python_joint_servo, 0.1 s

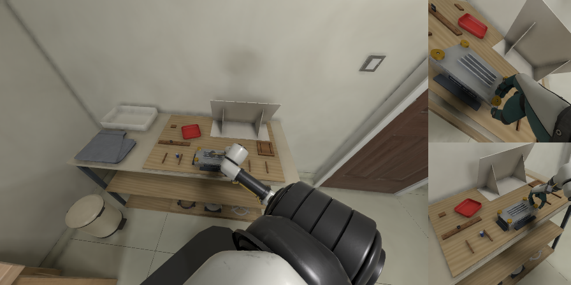R joints -13 32 115 2 -75 55, 374 -414 80, 1 1 -100, 77 -64 0, 31, tips 15 24 124, 24 70 125, 6 69 125, -10 40 66, -22 39 59. Torso joints 414. Base. Head -39 45. Camera 55 -56 719, 54 -44 -72, -63 -78 0
arm.servo_j([-0.226, 0.563, 2.012, 0.035, -1.314, 0.954])
arm.gripper.move(0.031)
arm.move_thumb(0.015, 0.024, 0.124)
arm.move_index(0.024, 0.070, 0.125)
arm.move_middle(0.006, 0.069, 0.125)
arm.move_ring(-0.010, 0.040, 0.066)
arm.move_little(-0.022, 0.039, 0.059)
torso.move(0.414)
base.move(0.000, 0.000, 0.000)
head.move(-0.681, 0.792)

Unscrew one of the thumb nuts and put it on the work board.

arm.servo_j([-0.041, 0.335, 1.886, -0.272, -1.610, 1.205])
arm.move_little(-0.021, 0.039, 0.059)
